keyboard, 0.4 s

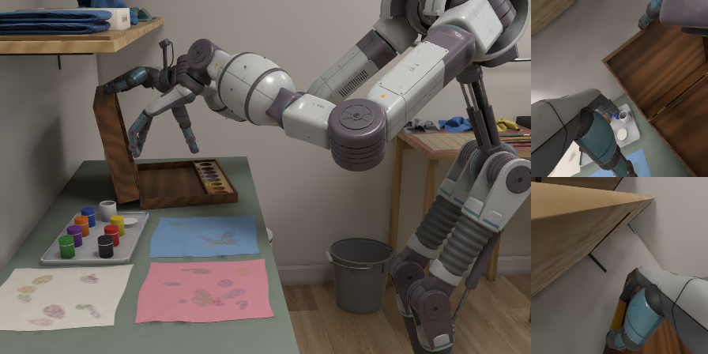R -444 243 1698, -93 30 -23, -24 0 97, 42, tips 22 14 153, 22 98 154, 8 55 79. L -254 364 1471, 0 100 0, 99 0 11, 119, tips 22 14 152, 30 -130 154, 6 -130 154. Base. Camera 553, 0 29 96, 100 0 0

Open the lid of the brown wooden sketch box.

R> x3 thumb 1 -28 4 index -4 28 5
